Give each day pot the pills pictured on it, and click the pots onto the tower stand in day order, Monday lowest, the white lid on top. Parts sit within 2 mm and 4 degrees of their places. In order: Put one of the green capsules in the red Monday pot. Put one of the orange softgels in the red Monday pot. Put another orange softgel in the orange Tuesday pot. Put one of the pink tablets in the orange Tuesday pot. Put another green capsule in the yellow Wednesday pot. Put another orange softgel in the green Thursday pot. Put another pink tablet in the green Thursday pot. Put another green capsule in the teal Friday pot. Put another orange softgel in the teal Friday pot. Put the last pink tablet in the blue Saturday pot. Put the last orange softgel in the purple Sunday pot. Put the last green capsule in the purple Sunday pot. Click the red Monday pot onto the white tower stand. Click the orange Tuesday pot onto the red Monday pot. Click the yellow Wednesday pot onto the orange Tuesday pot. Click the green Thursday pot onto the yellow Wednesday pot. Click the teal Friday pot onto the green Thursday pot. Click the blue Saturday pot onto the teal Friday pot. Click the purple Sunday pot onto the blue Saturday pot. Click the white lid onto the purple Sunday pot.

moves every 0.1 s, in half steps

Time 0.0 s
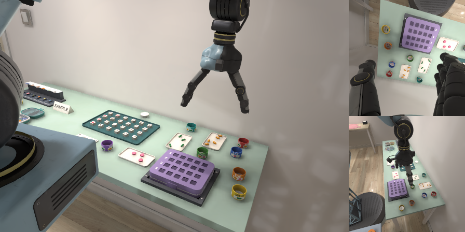C526 R536569425500600500404500528152t500408676i530590678m500590678r470590678e484422356

hold
Ri500503499r500503499
Ri500513494r500513494
Ri500520490r500520490
Ri500528482r500528482
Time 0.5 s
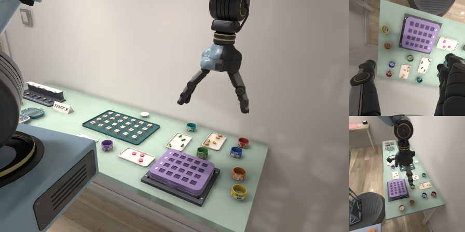C526 R536569425500600500404500528152t500408676i530601674m500590678r470601674e484422356

Ri500522485r500522485
Ri500515489r500515489
Ri500507494r500507494
hold
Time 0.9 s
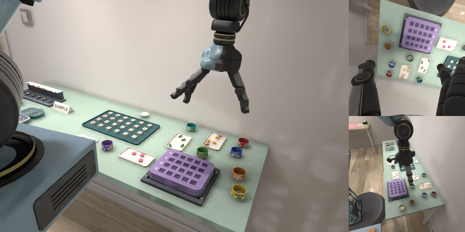C526 R536569425500600500404500528152t500407676i530623659m500590678r470623659e484422356

Ri500501499r500501499
R499506501t500504500m500497500
R499518504t500507500m500493500
R496530510t500510500m500490500
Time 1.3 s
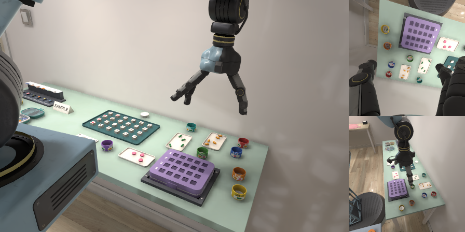C526 R535572425500600500404500528149t500413676i530622659m500585679r470622659e485423357

R494538517501498501500t500511500m500490500
R490546527501496501500t500510499m500490499
R486558540503496500500t500508499m500489499
R480566554504494501500t500506499m500489499
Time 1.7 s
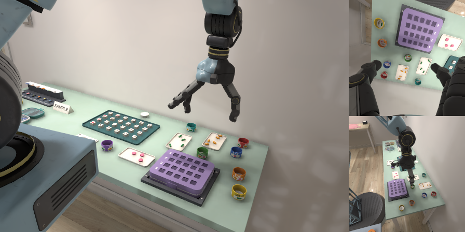C526 R533582432499600501403498525124t500424676i530623659m500571678r470623659e490427363

R476570564506492503500t500506500m500490500
R473568569506492503500t500507500m500490500
R472568576506492503500t500508500m500489500
R467568581506492503500t500508500m500488500
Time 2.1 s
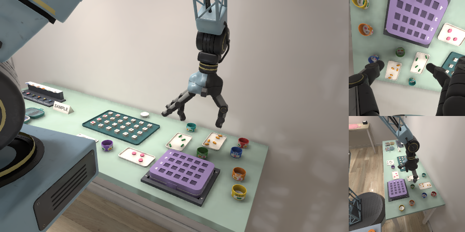C526 R527596446496600504402495520104t500431676i530623659m500559678r470623659e498437374

R470570581506492503500t500509500m500488500
R470570578506492503500t500509500m500488498
R470568578506490503500t500509500m500488493
R470566575506490503500t500509500m500488488
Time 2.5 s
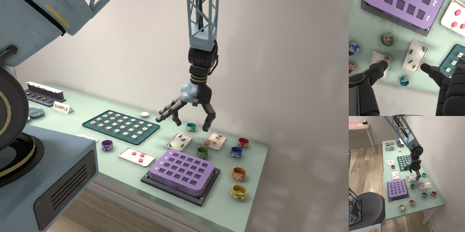C526 R521610463493600506401492513079t500440676i530623659m500543673r470623659e503449388

R472566574506492503500t500509500m500489485
R474562565506494503500t500509500m500490489
R482552552504494501500t500510496m500491494
R486540540504496501500t500511491m500490498
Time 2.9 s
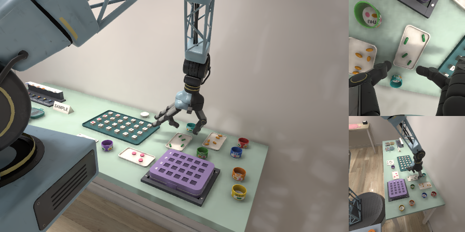C526 R516622475491599508401490508056t500451674i530623659m500530661r470623659e506461398

R487530530t500511486m500494499
R491520520501498501500t500511485m500495500
Rt500510489
R500502500t500509494m500498500
